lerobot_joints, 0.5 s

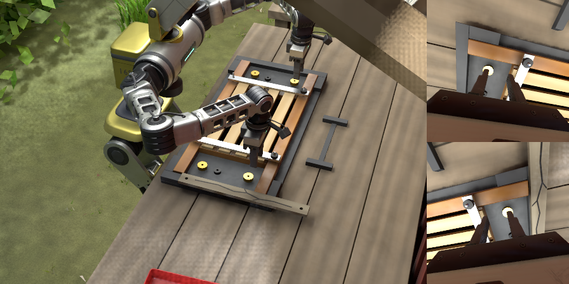R joints 113 55 -105 110 -77 89 -127, 414 -235 936, 0 0 -100, 0 -100 0, 40. L joints 99 53 -89 109 98 -97 56, 416 222 936, 0 0 -100, 0 -100 0, 40. Torso joints 322. Base. Camera 770 -1477 2130, -27 70 -66, 93 36 -1
{"right_j1.pos": 112.8, "right_j2.pos": 54.8, "right_j3.pos": -105.1, "right_j4.pos": 109.7, "right_j5.pos": -76.6, "right_j6.pos": 88.9, "right_j7.pos": -126.9, "right_grip.pos": 36, "left_j1.pos": 99.5, "left_j2.pos": 53.2, "left_j3.pos": -88.5, "left_j4.pos": 109.1, "left_j5.pos": 98.2, "left_j6.pos": -96.6, "left_j7.pos": 56.5, "left_grip.pos": 36, "t1.pos": 322.0, "forward.pos": 0.0, "left.pos": 0.0, "turn_left.pos": 0.0}

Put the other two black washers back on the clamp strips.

{"right_j1.pos": 110.7, "right_j2.pos": 60.4, "right_j3.pos": -107.1, "right_j4.pos": 113.7, "right_j5.pos": -80.4, "right_j6.pos": 86.9, "right_j7.pos": -128.4, "right_grip.pos": 36, "left_j1.pos": 97.6, "left_j2.pos": 59.2, "left_j3.pos": -91.3, "left_j4.pos": 113.6, "left_j5.pos": 95.6, "left_j6.pos": -93.3, "left_j7.pos": 54.5, "left_grip.pos": 36, "t1.pos": 322.0, "forward.pos": 0.0, "left.pos": 0.0, "turn_left.pos": 0.0}
